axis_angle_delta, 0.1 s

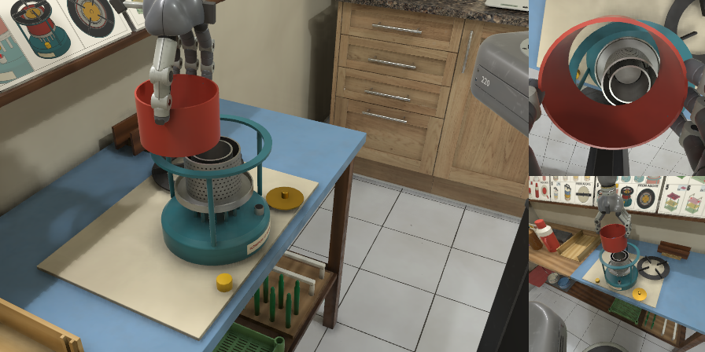R 557 -305 335, 5 -1 -100, -40 -92 -1, 136, tips 0 -84 176, 30 69 178, 0 75 178, -30 68 178. Base. Camera 607 543 716, -19 -81 -56, -97 23 0

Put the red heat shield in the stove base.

position: -3.6 -0.7 -0.8; rotation: 0.16 0.99 0.02 1.0; gripper: 12.1; thumb: 0.0 1.4 0.3; index: 0.0 -0.9 0.1; middle: 0.0 -0.6 0.1; ring: 0.0 -0.9 0.1
base: 0.0 0.0 0.0
